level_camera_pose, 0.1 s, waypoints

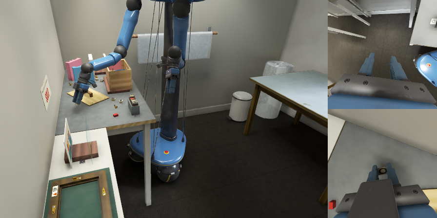R -548 643 1229, -30 85 -43, -80 3 60, 27. L 50 507 1124, -9 87 -49, -29 45 85, 44. Base. Camera 717, 1 49 87, 100 -2 0
R363661557470585457420503560027 L512627531491587451471545585044 B500500500

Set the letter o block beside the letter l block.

R359657568465587466435503576000 L512627531491587451471544585044
